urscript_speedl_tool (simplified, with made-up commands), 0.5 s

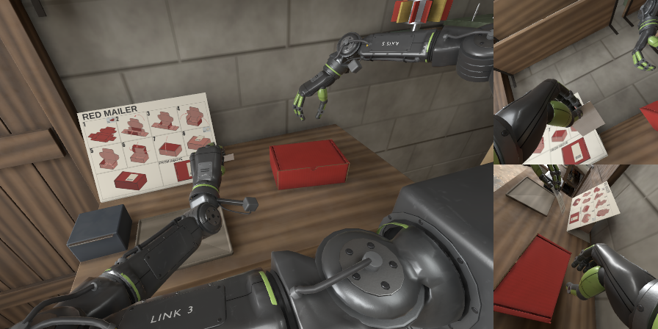R 183 344 745, 0 100 0, -100 0 3, 34, tips 15 22 124, 21 71 125, 4 72 125, -13 72 122, -27 74 109. L -99 356 553, 6 43 90, 6 90 -43, 0, tips 15 -41 124, 21 -52 125, 3 -51 125, -13 -47 122, -28 -49 110. Base. Camera 1379, -4 57 82, 100 8 0

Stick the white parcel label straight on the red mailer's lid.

right: speedl(in_tool([-0.001, 0.000, 0.000, 0.00, 0.00, 0.00]), a=5)
right: rq_move(164)
right: set_thumb([0.000, 0.000, 0.000])
right: set_index([0.000, 0.000, 0.000])
right: set_middle([0.000, 0.000, 0.000])
right: set_ring([0.000, 0.000, 0.000])
right: set_little([0.000, 0.000, 0.000])
left: speedl(in_tool([0.192, -0.029, 0.102, 0.02, 0.07, 0.05]), a=5)
left: rq_move(255)
left: set_thumb([0.000, 0.000, 0.000])
left: set_index([0.000, 0.000, 0.000])
left: set_middle([0.000, 0.000, 0.000])
left: set_ring([0.000, 0.000, 0.000])
left: set_little([0.000, 0.000, 0.000])
set_base([0.000, 0.000, 0.000])
